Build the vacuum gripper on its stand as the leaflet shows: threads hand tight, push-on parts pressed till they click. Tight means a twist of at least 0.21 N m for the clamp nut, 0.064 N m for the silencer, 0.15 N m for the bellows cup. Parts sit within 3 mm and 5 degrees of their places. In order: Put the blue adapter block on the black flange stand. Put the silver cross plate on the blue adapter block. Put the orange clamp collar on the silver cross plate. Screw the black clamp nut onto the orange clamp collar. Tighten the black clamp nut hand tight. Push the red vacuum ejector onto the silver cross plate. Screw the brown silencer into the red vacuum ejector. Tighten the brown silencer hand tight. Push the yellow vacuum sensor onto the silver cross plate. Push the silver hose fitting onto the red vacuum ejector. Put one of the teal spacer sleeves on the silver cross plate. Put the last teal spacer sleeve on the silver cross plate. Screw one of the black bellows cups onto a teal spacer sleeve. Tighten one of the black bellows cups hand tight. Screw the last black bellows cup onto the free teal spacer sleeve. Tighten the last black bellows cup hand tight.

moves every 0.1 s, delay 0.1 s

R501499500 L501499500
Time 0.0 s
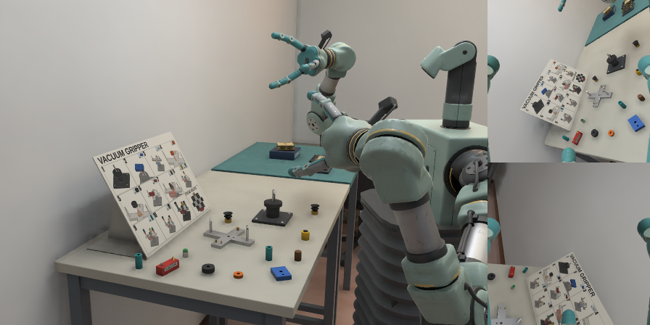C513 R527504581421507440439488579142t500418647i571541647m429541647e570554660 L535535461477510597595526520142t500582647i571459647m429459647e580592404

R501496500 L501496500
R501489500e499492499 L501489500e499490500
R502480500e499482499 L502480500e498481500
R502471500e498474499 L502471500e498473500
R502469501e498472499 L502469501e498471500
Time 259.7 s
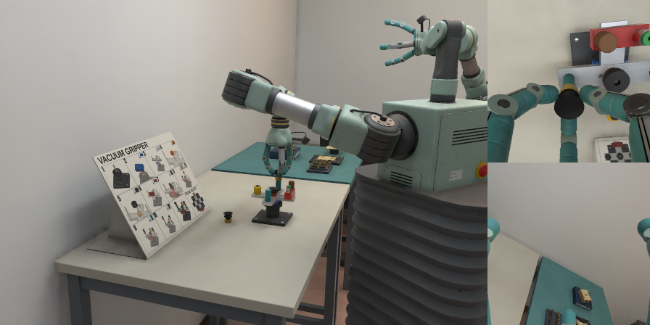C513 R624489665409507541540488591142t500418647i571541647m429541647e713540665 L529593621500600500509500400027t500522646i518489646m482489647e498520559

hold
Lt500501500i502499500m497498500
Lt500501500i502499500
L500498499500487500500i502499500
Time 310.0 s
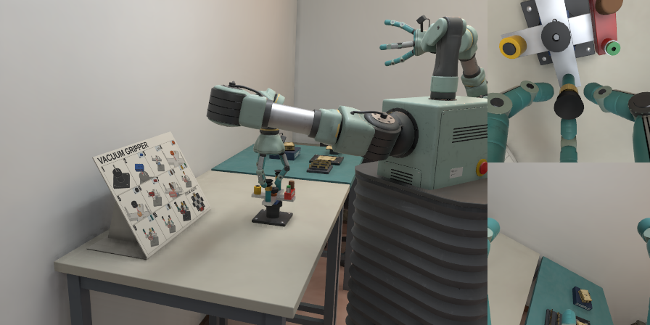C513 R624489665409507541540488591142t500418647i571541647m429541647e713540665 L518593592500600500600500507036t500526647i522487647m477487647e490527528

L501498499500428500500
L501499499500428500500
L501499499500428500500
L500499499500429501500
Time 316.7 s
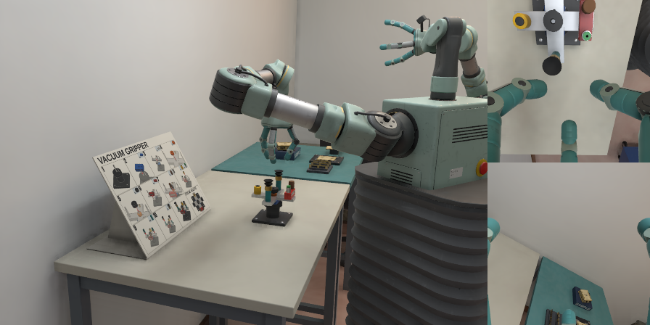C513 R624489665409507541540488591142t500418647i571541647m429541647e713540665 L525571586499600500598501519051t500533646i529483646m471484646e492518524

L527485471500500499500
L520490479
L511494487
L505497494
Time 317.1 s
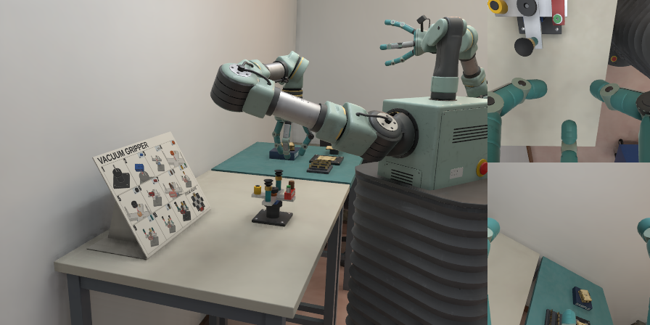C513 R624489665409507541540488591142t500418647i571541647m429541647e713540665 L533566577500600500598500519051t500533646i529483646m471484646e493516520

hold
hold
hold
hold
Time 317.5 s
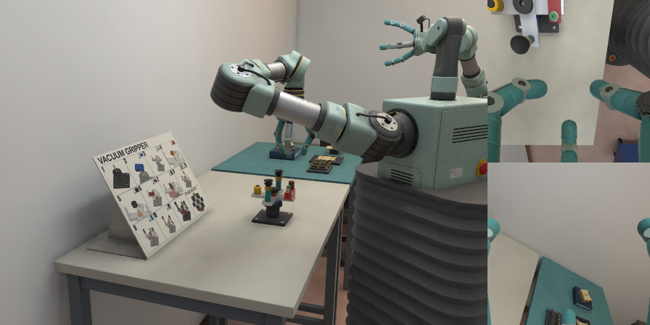C513 R624489665409507541540488591142t500418647i571541647m429541647e713540665 L534566576500600500598500519051t500533646i529483646m471484646e493516519

hold
hold
hold
hold
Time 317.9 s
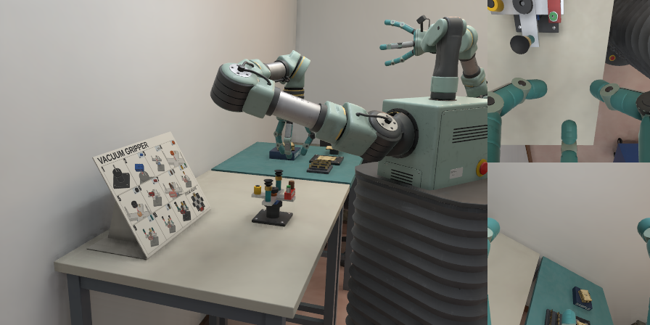C513 R624489665409507541540488591142t500418647i571541647m429541647e713540665 L534566576500600500598500519051t500533646i529483646m471484646e493516519

done
